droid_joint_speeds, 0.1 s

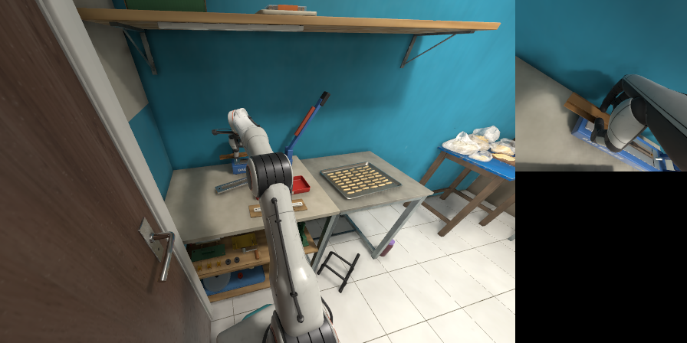R joints 8 41 55 -18 55 -10, 863 -106 909, 1 0 -100, 98 -21 1, 8, tips 25 45 154, 26 83 156, 9 64 89, -14 61 80, -31 59 72. Torso joints 341. Camera 23 121 1423, 74 -32 -59, -40 -92 0

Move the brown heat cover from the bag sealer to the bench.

[-0.34, 0.07, -0.11, -0.30, 0.09, 0.42, 1.00, 0.000, 0.000, 0.000, 0.000, 0.000, 0.000, 0.000, 0.000, 0.000, 0.000, 0.000, 0.000, 0.000, 0.000, 0.000, 0.000]
